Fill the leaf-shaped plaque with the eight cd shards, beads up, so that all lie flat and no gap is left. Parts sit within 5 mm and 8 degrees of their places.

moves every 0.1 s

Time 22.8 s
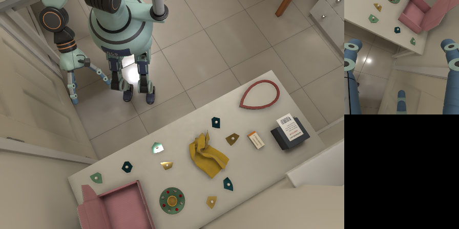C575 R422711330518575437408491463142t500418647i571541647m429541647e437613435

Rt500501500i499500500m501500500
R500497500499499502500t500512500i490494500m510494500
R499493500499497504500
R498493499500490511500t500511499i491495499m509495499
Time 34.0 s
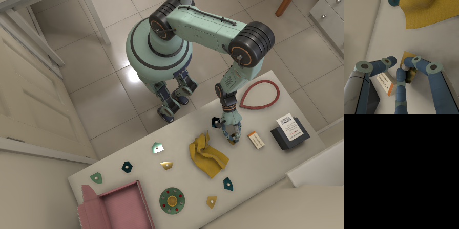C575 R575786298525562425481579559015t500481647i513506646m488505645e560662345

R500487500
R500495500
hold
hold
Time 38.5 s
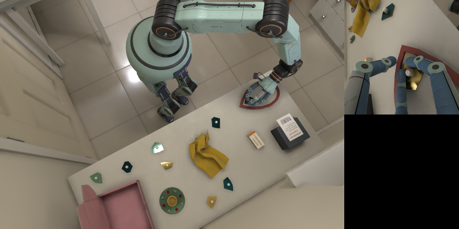C575 R599791344442562447533578553020t500481647i515509647m485508646e587680382

Rm494505502
Rm494506503
Rm495507503
Rm496508502
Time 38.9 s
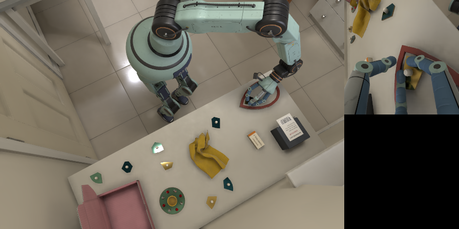C575 R599790344442562447534578553023t500481647i516509646m482509647e587680382

Rm498508502
Rm499508501
R500501500500499499500m500507501
R500499501498497497500m501506501
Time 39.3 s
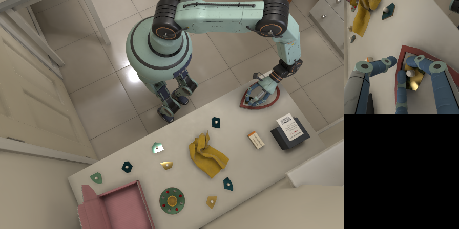C575 R599790343443562446534577553023t500481647i516509646m483511647e587679382

R501497503496495495500
R503497506494494494500m501503501
R505499507494494494500m501498500
R504502505497496497500m500495499
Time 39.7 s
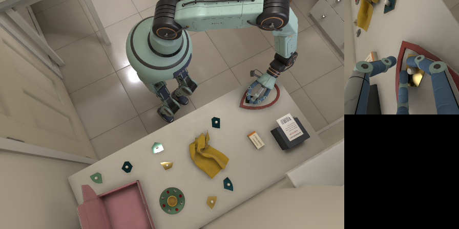C575 R601789346454562437536579550023t500481647i516509646m484513648e586675386

R502504502
hold
hold
hold
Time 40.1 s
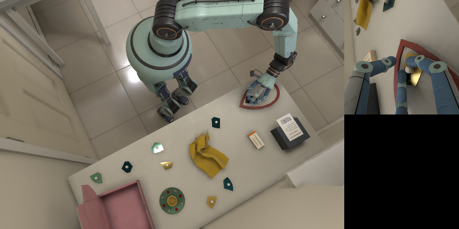C575 R601790346454562436536579550022t500481647i516509646m484510647e586676387

R499497500
R500494500
R501495503
R501498505
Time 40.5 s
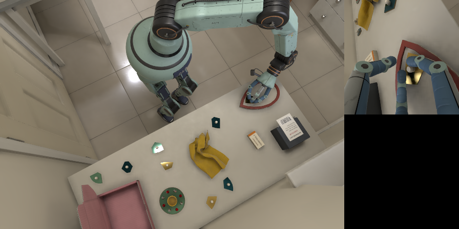C575 R601789347454562436536579550022t500481647i516509646m484510647e586675387

R501501504
R501503501
R501504500
R500504500
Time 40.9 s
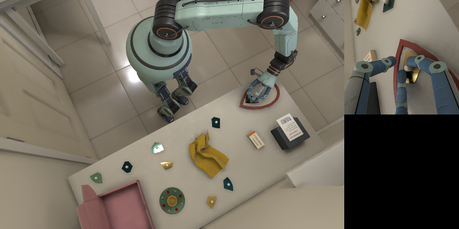C575 R602790347454562436536579550022t500481647i516509646m484510647e586676387

R500503500
hold
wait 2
Ri494497499m506496498
hold
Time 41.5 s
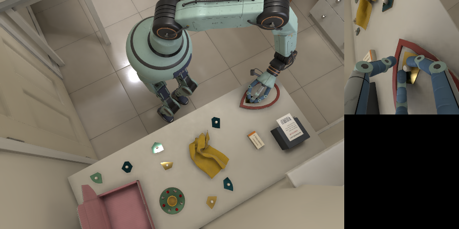C575 R602790347454562436536579550021t500481647i516509646m484509647e587676387

Ri494497498m506496497
Ri494497497m507496497
Ri493497497m507497497
hold
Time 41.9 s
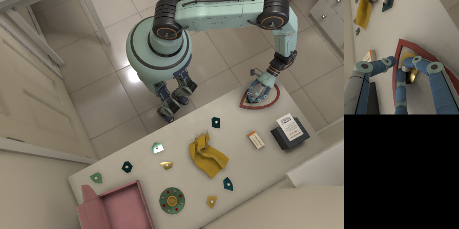C575 R602790347454562436536579550015t500481647i513506645m488505645e587676387

Rm506499498
hold
Ri494499497
hold
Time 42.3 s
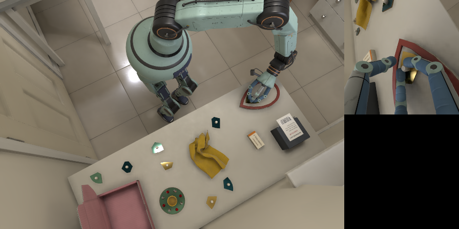C575 R602790347454562436536579550015t500481647i512505645m488505645e587676387

hold
R500494500
R500490499
R500491499
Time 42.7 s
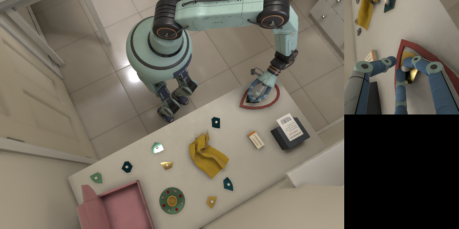C575 R602788347454562436536579550015t500481647i512505645m487505646e586674387

R500495500
hold
R500499500
hold
hold
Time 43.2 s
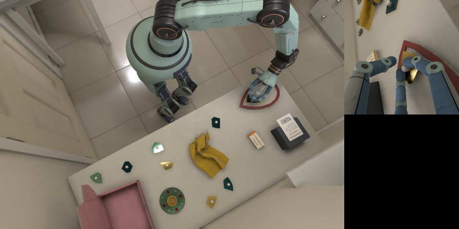C575 R602787347454562436536579550015t500481647i512505645m487505646e585673387

R497502496500504498500
R495503492501509497500
R495505492501509498500
R497506494501506499500
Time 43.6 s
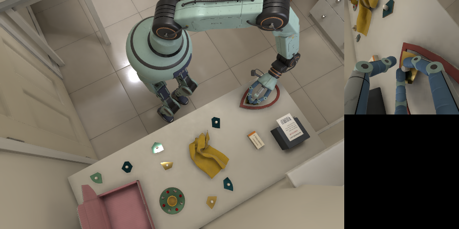C575 R600788345450564442543577547015t500481647i512505645m487505646e585674384

R499506498
R499505499500501499500
R498503499
R497502498
